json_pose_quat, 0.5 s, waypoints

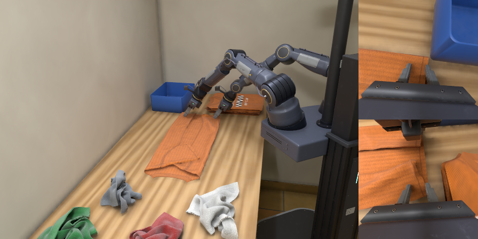R 594 234 21, 32 44 -84, 81 -59 0, 38. L 701 384 22, 32 44 -84, 81 -59 0, 37. Base. Camera -1003 1009 809, 86 -29 -41, -34 -94 -5
{"right": {"position": [0.594, 0.234, 0.021], "rotation": [0.127, -0.855, -0.435, -0.253], "gripper": 0.038}, "left": {"position": [0.701, 0.384, 0.022], "rotation": [0.131, -0.855, -0.433, -0.252], "gripper": 0.037}, "base": [0.000, 0.000, 0.000]}

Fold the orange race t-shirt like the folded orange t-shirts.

{"right": {"position": [0.593, 0.234, 0.017], "rotation": [0.127, -0.854, -0.435, -0.255], "gripper": 0.033}, "left": {"position": [0.702, 0.384, 0.018], "rotation": [0.131, -0.855, -0.433, -0.254], "gripper": 0.033}}
